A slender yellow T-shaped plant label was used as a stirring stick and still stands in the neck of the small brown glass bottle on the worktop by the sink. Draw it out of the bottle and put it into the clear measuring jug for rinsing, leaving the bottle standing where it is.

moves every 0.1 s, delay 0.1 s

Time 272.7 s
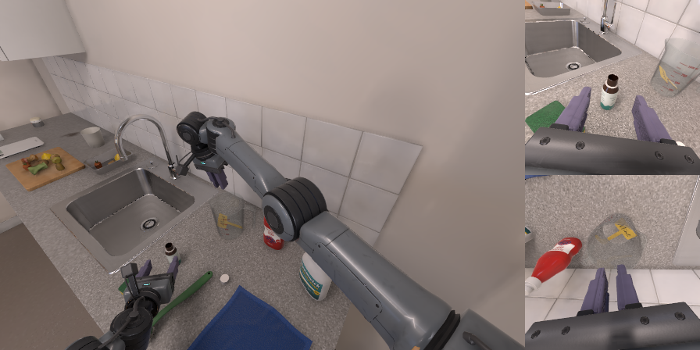C537 R469620394521597509414515548017e516577326 L431648342486538592599500515062e414583217

hold
hold
hold
hold
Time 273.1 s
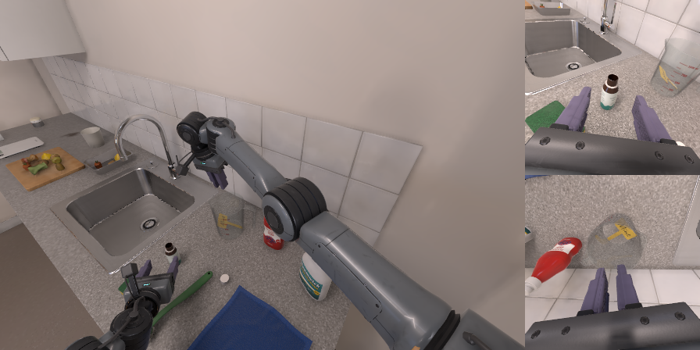C537 R469620394521597509414515548017e516577326 L431648342486538592599500515062e414583217

hold
hold
hold
hold
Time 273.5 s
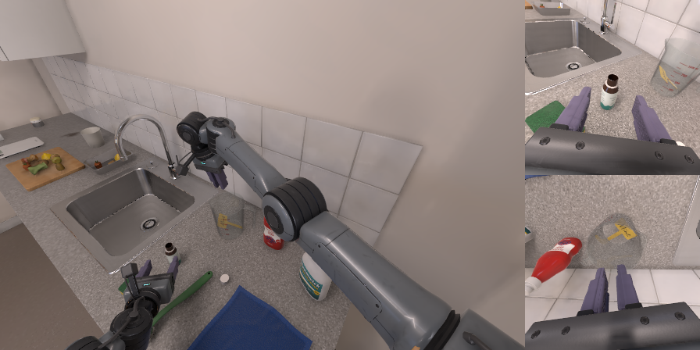C537 R469620394521597509414515548017e516577326 L431648342486538592599500515062e414583217

done
